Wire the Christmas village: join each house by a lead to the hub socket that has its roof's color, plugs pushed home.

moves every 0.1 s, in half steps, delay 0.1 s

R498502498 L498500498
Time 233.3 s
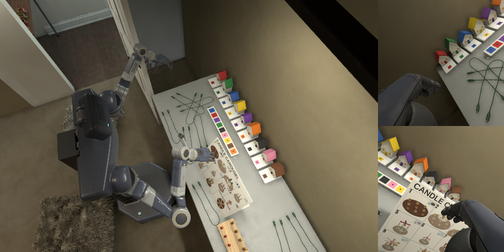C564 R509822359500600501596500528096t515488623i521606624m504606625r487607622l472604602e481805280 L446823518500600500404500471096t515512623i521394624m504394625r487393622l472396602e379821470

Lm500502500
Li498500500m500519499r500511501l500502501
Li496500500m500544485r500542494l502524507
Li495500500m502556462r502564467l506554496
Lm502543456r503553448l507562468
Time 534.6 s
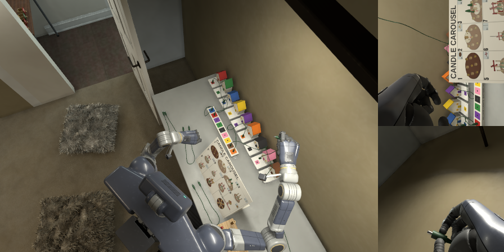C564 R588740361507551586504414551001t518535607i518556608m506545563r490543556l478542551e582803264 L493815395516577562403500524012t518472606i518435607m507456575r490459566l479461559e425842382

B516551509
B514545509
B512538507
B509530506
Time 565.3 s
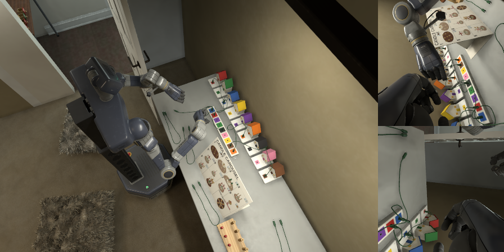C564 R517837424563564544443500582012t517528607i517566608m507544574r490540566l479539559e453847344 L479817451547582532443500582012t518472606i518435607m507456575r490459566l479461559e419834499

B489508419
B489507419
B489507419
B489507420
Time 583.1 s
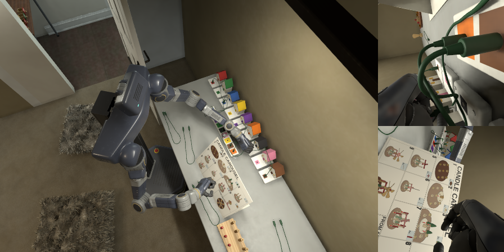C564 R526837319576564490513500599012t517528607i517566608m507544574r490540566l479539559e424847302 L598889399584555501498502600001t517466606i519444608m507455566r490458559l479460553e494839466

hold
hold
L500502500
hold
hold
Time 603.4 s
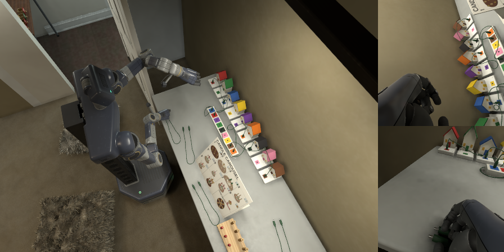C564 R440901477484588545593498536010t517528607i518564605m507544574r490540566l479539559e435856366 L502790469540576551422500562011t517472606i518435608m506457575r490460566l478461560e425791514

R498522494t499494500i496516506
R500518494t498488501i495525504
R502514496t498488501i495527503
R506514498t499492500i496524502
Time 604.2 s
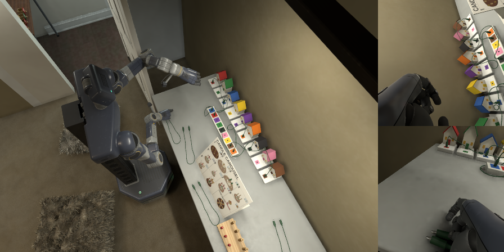C564 R442903477483588544593500536034t516515607i515585609m507544574r490540566l479539559e436856367 L502790469540576550422500562011t517472606i518435608m506457575r490460566l478461560e425791514

R504498502
R502490500
R498484498
R498490496
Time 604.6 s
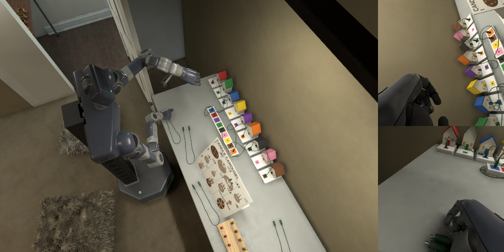C564 R443901478483588544593500536031t516515607i516579608m507544574r490540566l479539559e436856367 L502790469540576550422500562011t517472606i518435608m506457575r490460566l478461560e425791514

hold
hold
R492500497t500502500i500498500
R486500495t501510499i501490499e502500500
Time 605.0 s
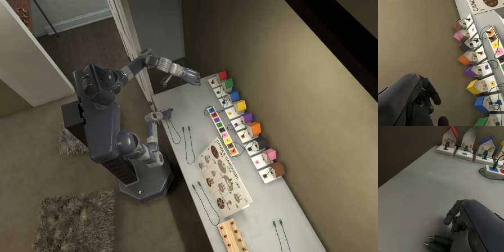C564 R443900477483588544593500536031t516515607i516579608m507544574r490540566l479539559e436856367 L502790469540576550422500562011t517472606i518435608m506457575r490460566l478461560e425791514

R483502493t502512500i502488500e502500498
R487502493i501492500
R490504495t500500499i500499499r500500499
R496506498t499495500i500497500r499500500
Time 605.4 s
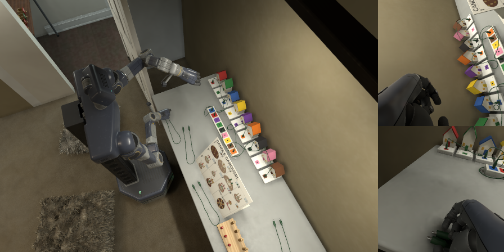C564 R439900476483588544593500536014t517527607i517568608m507544574r490540566l479539559e435856366 L502790469540576550422500562011t517472606i518435608m506457575r490460566l478461560e425791514

R498514498t500501500
R498518498t500498500i501496500
R498520498t501504499i501495499m500500497r500500497l500500498
R498522498t501505498i501494499l501500497
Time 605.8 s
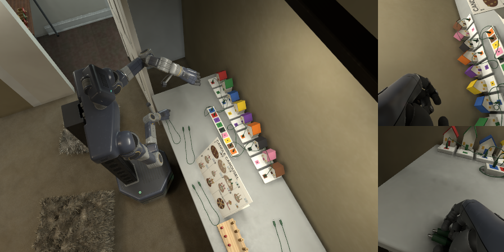C564 R439901476483588544593500536014t517524607i518563605m507544574r489540566l479539560e435856366 L502790469540576550422500562011t517472606i518435608m506457575r490459566l478461560e425791514

R498520498i500497501m500500497
Rt500505498m500500497r500500497l501501497
Rt500500501i498509504m499500502r500500502l500500502
Ri498511505m500499503r500500502l500500502
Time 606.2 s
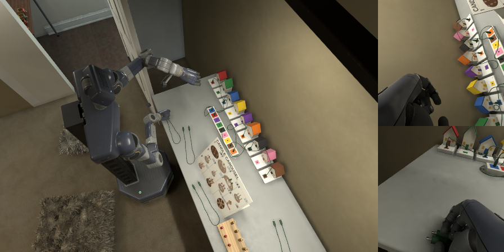C564 R440902476483588544593499536006t517529605i519557602m507544570r490540562l479540556e435856366 L502790469540576551422500562011t517472606i518435608m506457575r490460566l478461560e425791514

Rt500498502i497512506r500501503l500500502
Rt500499501i497510507m500500502r500500502l500500502
Rt500502500i497507507
R498514494t500505500i499501506
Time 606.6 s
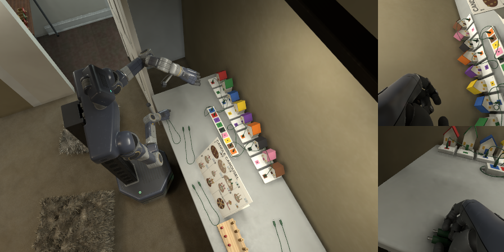C564 R440902477484588545593499536011t517528607i518565603m506543574r490540565l479540559e435856366 L502790469540576550422500562011t517472606i518435608m506457575r490460566l478461560e425791514

R498512494t500505500i499499505
R498512496t500504500i500499504
R496510496i500498503
R496510496t500498500i500498503
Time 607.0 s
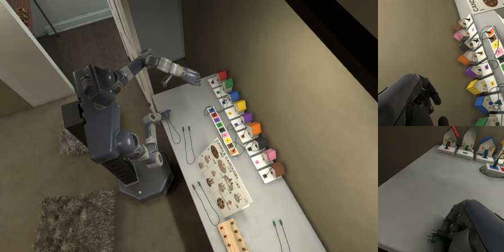C564 R440901476483588544593499536005t517532607i518562605m506543574r490540566l478539560e435856366 L502790469540576550422500562011t517472606i518435608m506457575r490459566l478461560e425791514

Rt500497499
R496508498i500498502
Ri500498503
R496508498
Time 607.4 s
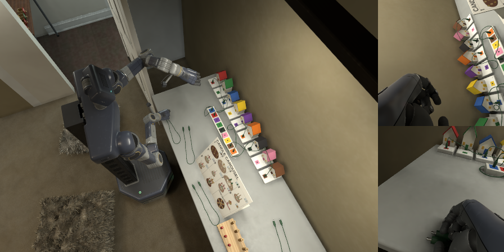C564 R440901476483588544593500536005t517530606i519557605m506543574r490540566l478539560e435856366 L502790469540576550422500562011t517472606i518435608m506457575r490460566l478461560e425791514

R496508498500500500500i499498502
Ri499498502
Ri500498502
R496508498i500498502
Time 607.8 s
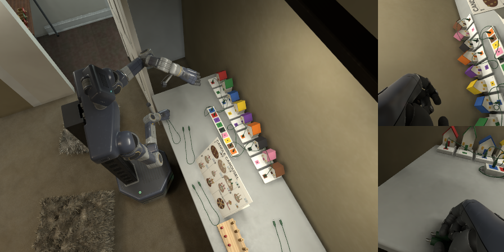C564 R440901476484588544593499536004t517529606i519553606m506543574r490540566l478539560e435856366 L502790469540576550422500562011t517472606i518435608m506457575r490460566l478461560e425791514

Rt500501500i500502502
Rt500504499i500501500m500500499r500500499l501500499
Ri499500500m500500497r500500497l500500497
Rt500504499i500498500l501500497
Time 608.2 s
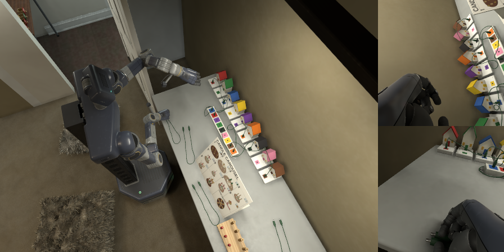C564 R440901476483588544593500536002t518531606i520553606m506543573r490540565l479539559e435856366 L502790469540576551422500562011t517472606i518435608m506457575r490460566l478461560e425791514

Rt500503499m500500497r500500497
R500506498t500503499m500500497r500501498l500500498
Ri500499501r500501498
R500506498t500502500l500501498
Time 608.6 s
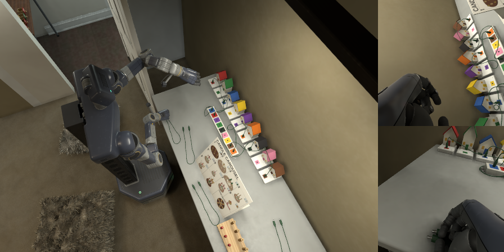C564 R439902476483588544593500536000t518535605i520551606m506543569r490540562l479540556e435856366 L502790469540576550422500562011t517472606i518435608m506457575r490460566l478461560e425791514

Rt500502500i500498500m500500499r500501499
Rt500502500i500498500r500501499
Rt499503500i500498500
Ri500498500
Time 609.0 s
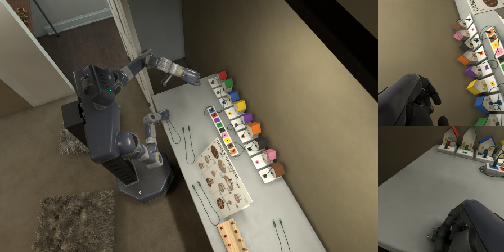C564 R439901476483588544593500536000t518536605i520549606m506543568r490541561l479541555e435856366 L502790469540576550422500562011t517472606i518435608m506457575r490460566l478461560e425791514

hold
hold
hold
hold
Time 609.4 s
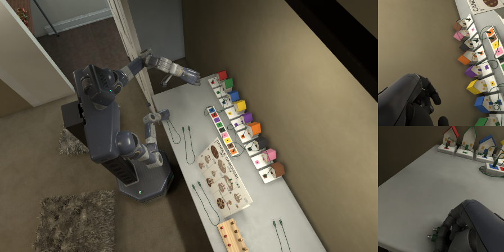C564 R439901476483588544593500536000t518537605i520549606m506543568r490541560l479541555e435856366 L502790469540576550422500562011t517472606i518435608m506457575r490460566l478461560e425791514

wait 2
R500510498
hold
R500508498
hold
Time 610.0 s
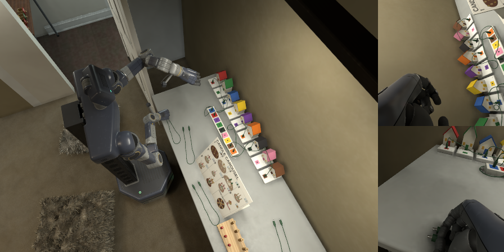C564 R439901476483588544593500536000t518537605i520549606m506543568r490541560l479541555e435856366 L502790469540576550422500562011t517472606i518435608m506457575r490460566l478461560e425791514

R500510498
hold
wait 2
R500502500500500500500
hold
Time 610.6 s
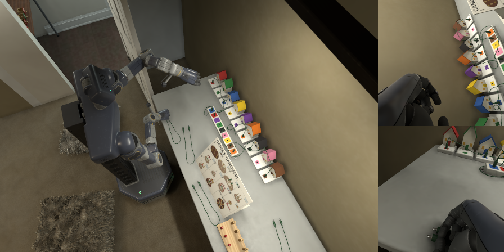C564 R439901476483588544593500536000t518537605i520549606m506543568r490541560l479541555e435856366 L502790469540576550422500562011t517472606i518435608m506457575r490460566l478461560e425791514

Rt500503499i501497499
hold
Rt500503499i500498499
R498502498t500504499i500498499m500501499r500500499l500500499
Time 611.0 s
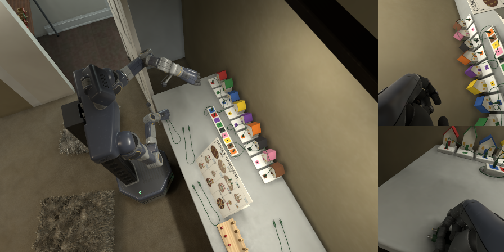C564 R440901476483588544593500536000t518537605i521548606m506543568r490541560l479541555e435856366 L502790469540576550422500562011t517472606i518435608m506457575r490460566l478461560e425791514

Rt500505499m500501498r500500498
Rt500504499i501496498r500501498l500500498
Ri500498499l500500499
R500502500t500502499i500499499r499500500
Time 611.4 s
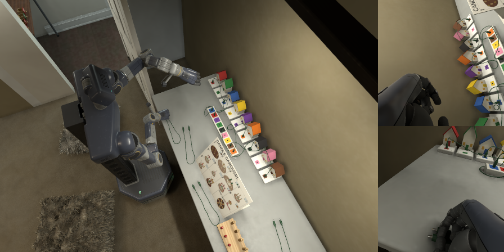C564 R439901476483588544593500536000t518538605i521549607m506544566r490542559l478541553e435856366 L502790469540576550422500562011t517472606i518435608m506457575r490460566l478461560e425791514

Rt500499500i499504500m500499503r500500502l501500502
Rt499493501i498512501m500500506l501498503
Rt500490501i498516501m500500506r500499507l501499506
Rt500490502i498513501m500500505l500499504
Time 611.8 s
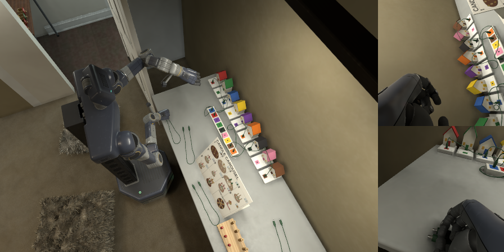C564 R440901476483588544593500536000t517535606i519556607m506544570r490542560l479539555e435856366 L502790469540576550422500562011t517472606i518435608m506457575r490460566l478461560e425791514

Rt500495501i498509501l500500503
Rt500499500m500500502
Rl500500501
Ri499502500
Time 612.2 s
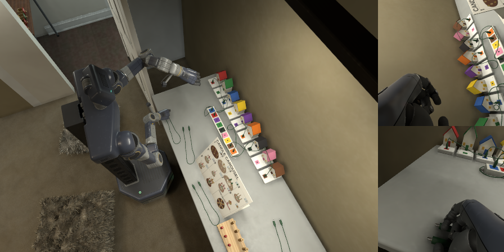C564 R440901476483588544593500536012t518528607i517567608m506544574r490541566l479539559e435856366 L502790469540576550422500562011t517472606i518435608m506457575r490460566l478461560e425791514

hold
Ri499500500
hold
Ri500499500
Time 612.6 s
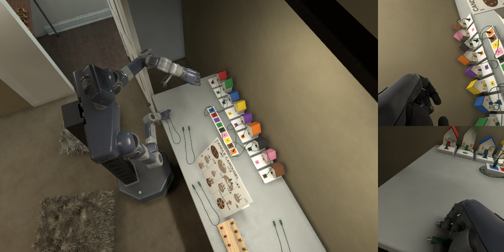C564 R440901477483588544593500536013t518528606i517567608m506544574r490541566l478539560e435856366 L502790469540576550422500562011t517472606i518435608m506457575r490460566l478461560e425791514

Ri500499500
Ri500499500
Ri500499500
R500498496i500499500
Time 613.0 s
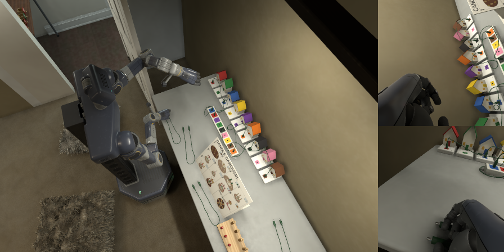C564 R440901477483588544593500536012t518528606i517566608m506544574r490541566l478539560e435856366 L502790469540576550422500562011t517472606i518435608m506457575r490460566l478461560e425791514

R499484492
R503466484
R508450473498502500500
R511438465
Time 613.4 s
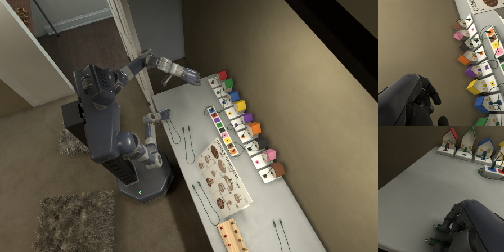C564 R440896474483588544593500536012t518528606i517566608m506544574r490541566l478539560e432857363 L502790469540576550422500562011t517472606i518435608m506457575r490459566l478461560e425791514

R513442463500500500500
R513452465
R510466473
R505480482
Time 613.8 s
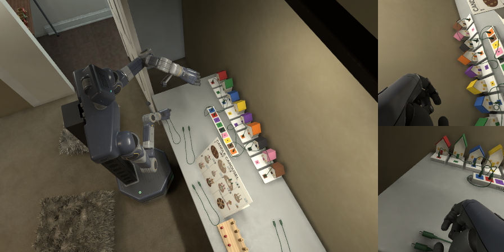C564 R443883467483588544594500535012t518528606i517566608m506544574r490541566l478539560e425858357 L502790469540576550422500562011t517472606i518435608m506457575r490460566l478461560e425791514

R501492490
hold
hold
hold
hold
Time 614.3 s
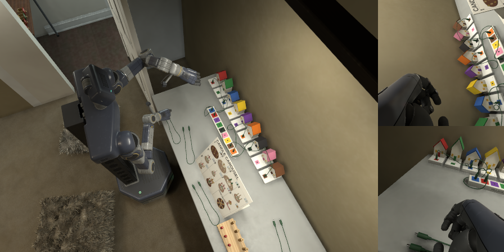C564 R444881465483588544594500535012t518528606i517566608m506544574r490541566l478539560e424858357 L502790469540576550422500562011t517472606i518435608m506457575r490460566l478461560e425791514

R494516506
R489534513500496500500
R486548521500490500500
R482556525500488500500
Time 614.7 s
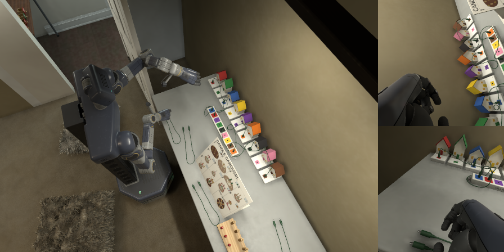C564 R442888468482588543592500539012t518528606i517566608m506544574r490541566l478539560e426858358 L502790469540576550422500562011t517472606i518435608m506457575r490460566l478461560e425791514

R482558527500488500500
R484554527502492500500e538494523
R486542523502496500500e534492523
R489532517
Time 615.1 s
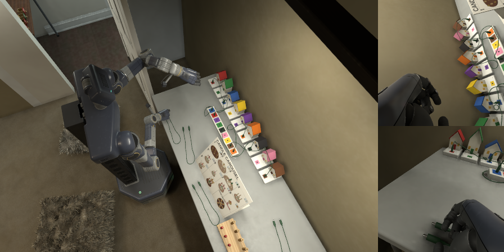C564 R438899474479588542590500544012t518528606i517566608m506544574r490541566l478539560e432857362 L502790469540576550422500562011t517472606i518435608m506457575r490460566l478461560e425791514

R495526508
R498522500
R502516498
R504518498
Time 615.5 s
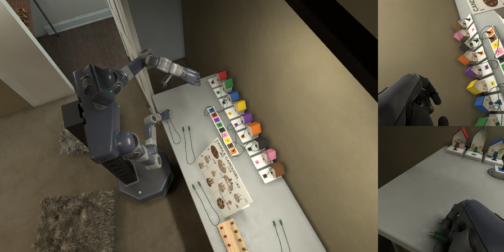C564 R438902476480588543589499545011t518528606i518564606m506544574r490541566l478539560e433857363 L501790469540576551422500562011t517472606i518435608m506457575r490460566l478461560e425791514

R502518500
Ri499502503
Ri499503503
Ri499504504
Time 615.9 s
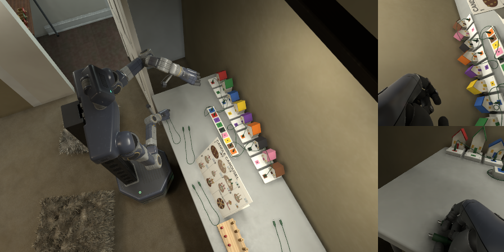C564 R439902476480588544589498545010t518528606i518563606m506544574r490541566l478539560e434857364 L502790469540576551422500562011t517472606i518435608m506457575r490460566l478461560e425791514

Rt499495500i498509504
R498514496t498487502i496520503
R502510498i496522502
R506512500t498492500i496520501
